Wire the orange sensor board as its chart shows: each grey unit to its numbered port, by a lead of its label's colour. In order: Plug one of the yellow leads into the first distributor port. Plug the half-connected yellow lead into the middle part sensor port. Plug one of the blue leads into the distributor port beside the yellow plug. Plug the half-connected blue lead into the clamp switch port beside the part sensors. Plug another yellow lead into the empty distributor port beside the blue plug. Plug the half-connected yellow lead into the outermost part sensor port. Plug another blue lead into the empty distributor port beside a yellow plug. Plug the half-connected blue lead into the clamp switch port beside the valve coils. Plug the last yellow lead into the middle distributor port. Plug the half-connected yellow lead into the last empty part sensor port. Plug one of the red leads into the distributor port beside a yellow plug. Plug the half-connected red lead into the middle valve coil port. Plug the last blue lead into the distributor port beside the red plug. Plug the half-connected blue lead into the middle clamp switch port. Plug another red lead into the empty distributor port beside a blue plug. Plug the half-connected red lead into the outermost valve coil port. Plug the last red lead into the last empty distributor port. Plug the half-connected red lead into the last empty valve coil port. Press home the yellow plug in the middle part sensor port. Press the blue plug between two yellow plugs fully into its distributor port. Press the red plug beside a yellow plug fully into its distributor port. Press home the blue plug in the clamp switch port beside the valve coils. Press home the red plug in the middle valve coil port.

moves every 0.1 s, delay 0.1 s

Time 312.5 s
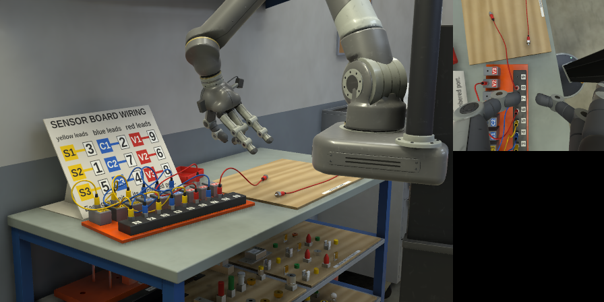C511 R506570649525595521563501422025t500475658i530625657m500523660r470625657e562439625

R517488540491531515500
R521497548494537512500
R522506552497540509500
R522512551499540505500
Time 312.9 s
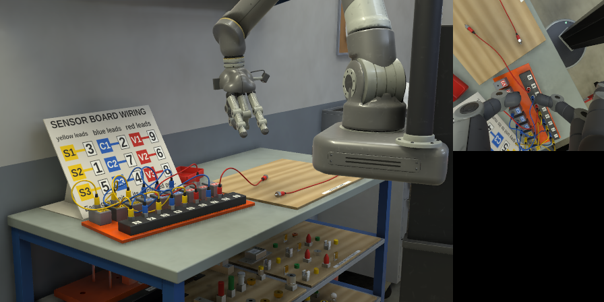C511 R513565665507600501522500403025t500475658i530625657m500523660r470625657e574435622

R521517549500540503500
R520522548501540502500
R518524547501541502500
R515525546502541503500
